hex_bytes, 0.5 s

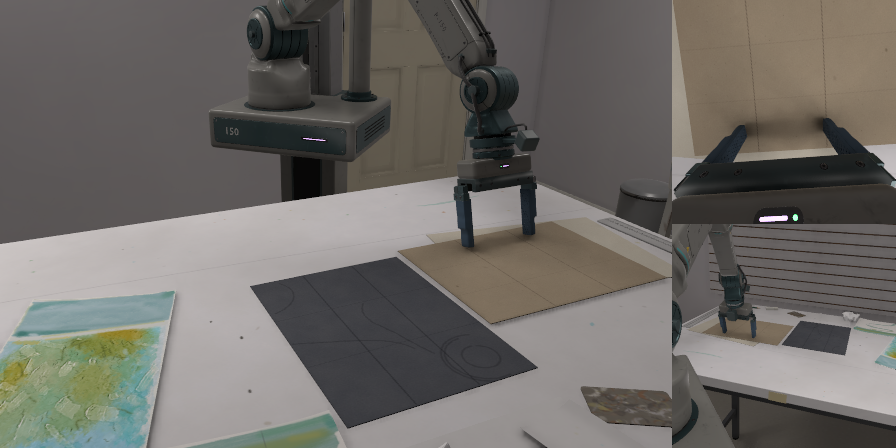R 261 373 875, 11 96 -24, -91 0 -42, 110. Camera 390, 0 38 93, 100 -1 0

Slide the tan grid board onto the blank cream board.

73857D7CA800800800000
